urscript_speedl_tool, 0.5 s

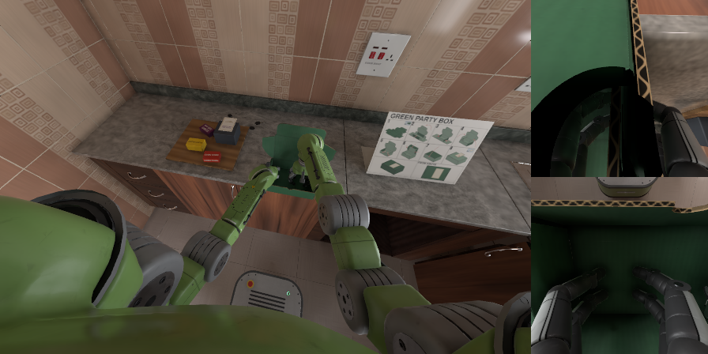R 167 733 469, 0 100 0, -98 0 18, 35, tips 18 -26 147, 18 26 146, -18 26 146, -18 -25 146. L 24 721 526, 15 72 68, -98 0 22, 3, tips 19 11 144, 18 -8 141, -18 -8 143, -18 11 144. Base. Head 12 56. Camera 1632, 0 83 56, 100 0 0

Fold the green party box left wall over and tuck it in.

speedl(in_tool([0.001, 0.000, -0.001, 0.00, 0.00, 0.00]), a=5) # right
rq_move(169) # right
set_thumb([0.000, 0.000, 0.000]) # right
set_index([0.000, 0.000, 0.000]) # right
set_middle([0.000, 0.000, 0.000]) # right
set_ring([0.000, 0.000, 0.000]) # right
speedl(in_tool([0.023, -0.001, 0.019, 0.00, -0.24, 0.00]), a=5) # left
rq_move(255) # left
set_thumb([0.000, 0.019, 0.011]) # left
set_index([0.000, -0.025, 0.015]) # left
set_middle([0.000, -0.022, 0.015]) # left
set_ring([0.000, 0.026, 0.017]) # left
set_base([0.000, 0.000, 0.000])
set_head([0.00, 0.00])
